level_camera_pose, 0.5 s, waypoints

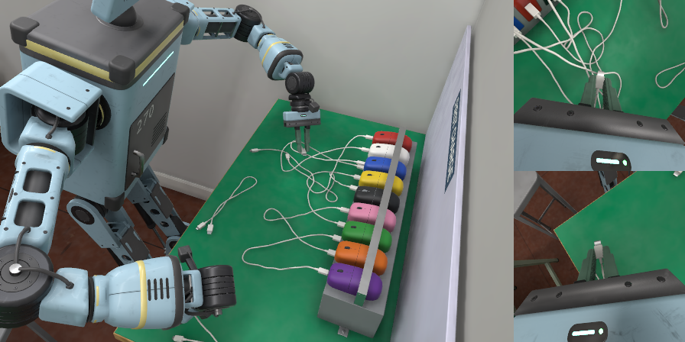R -137 819 472, -39 85 36, 68 0 73, 14. L 173 836 1036, 10 85 -52, -99 1 -16, 14. Base. Camera 917, 2 67 74, 100 -3 0
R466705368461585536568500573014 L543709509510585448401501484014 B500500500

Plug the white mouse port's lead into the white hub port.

R476693374489584552598500522000 L544705489535583457420502440000
